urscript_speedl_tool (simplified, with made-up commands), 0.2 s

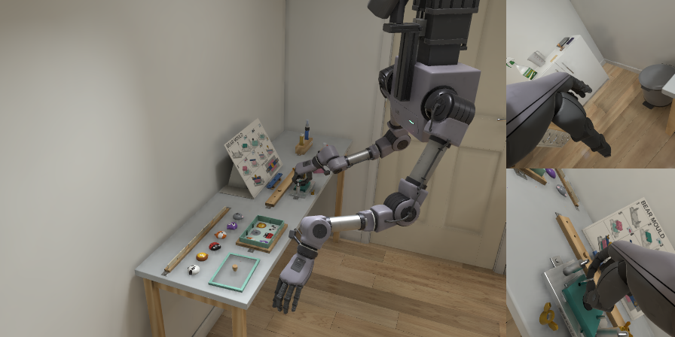R 211 1001 1914, -17 95 27, -99 -17 -3, 0, tips 15 36 108, 21 51 109, 5 45 63, -12 43 56, -28 40 51. L 96 931 1041, -2 100 0, 66 1 75, 96, tips 15 12 123, 26 -105 124, 5 -106 125, -16 -106 122, -40 -102 103. Base. Camera 1048, -1 43 90, 100 2 0

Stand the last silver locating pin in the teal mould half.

right: speedl(in_tool([0.009, -0.005, 0.018, 0.00, 0.00, 0.00]), a=5)
right: rq_move(254)
right: set_thumb([0.000, 0.000, 0.000])
right: set_index([0.000, 0.000, 0.000])
right: set_middle([0.000, 0.000, 0.000])
right: set_ring([0.000, 0.000, 0.000])
right: set_little([0.000, 0.000, 0.000])
left: speedl(in_tool([0.000, 0.000, 0.000, 0.00, 0.00, 0.00]), a=5)
left: rq_move(0)
left: set_thumb([0.000, 0.000, 0.000])
left: set_index([0.000, 0.000, 0.000])
left: set_middle([0.000, 0.000, 0.000])
left: set_ring([0.000, 0.000, 0.000])
left: set_little([0.000, 0.000, 0.000])
set_base([0.000, 0.000, 0.00])
